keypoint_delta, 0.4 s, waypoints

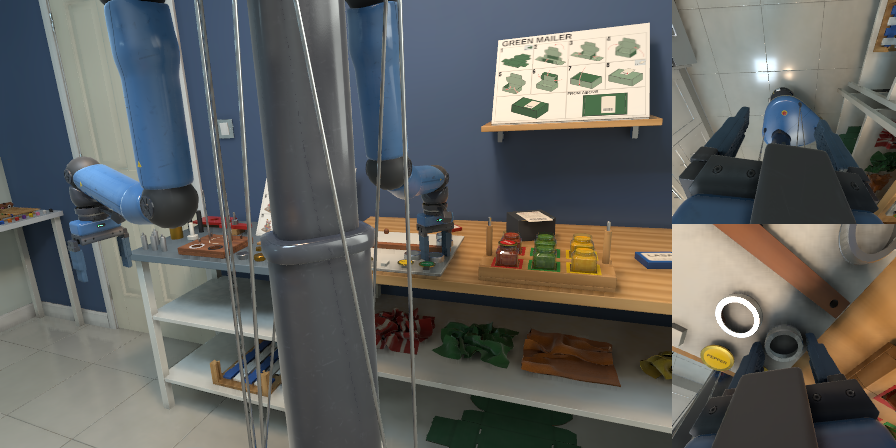R 258 454 1285, -1 100 0, 94 1 34, 61. L -563 339 1014, 0 100 0, 61 0 79, 94. Base. Camera 1284, -2 26 97, 100 7 0

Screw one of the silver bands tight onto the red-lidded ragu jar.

R499505502500500500500501500 L500500500 B500500500
